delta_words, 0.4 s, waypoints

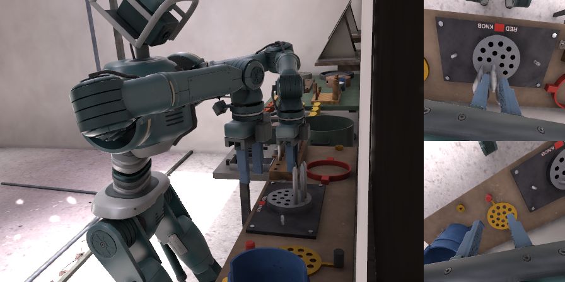R 56 340 832, 1 100 0, 59 0 81, 44. L 177 412 1036, 0 100 1, 44 -1 90, 18. Base. Camera 540, -3 30 95, 100 8 0

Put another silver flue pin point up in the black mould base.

R right 0 L up 8 close 4
